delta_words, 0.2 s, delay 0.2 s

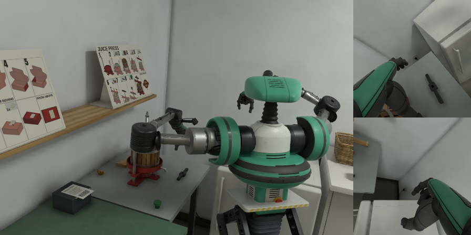R 410 406 1650, 1 100 0, -61 0 79, 41, tips 15 8 124, 15 85 125, 7 44 74, -10 40 66, -22 39 60. L 69 584 1486, 0 100 1, -37 1 -93, 96, tips 15 31 112, 21 -124 112, 4 -125 113, -13 -125 109, -30 -121 89. Base. Camera 775, 2 28 96, 100 -7 0

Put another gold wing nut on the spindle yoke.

R away 1 close 1t500500500i500499500m500500500r500500499l500500500 L right 0 close 21t500482511i494517511m502580466r502584463l509582484 B500500500
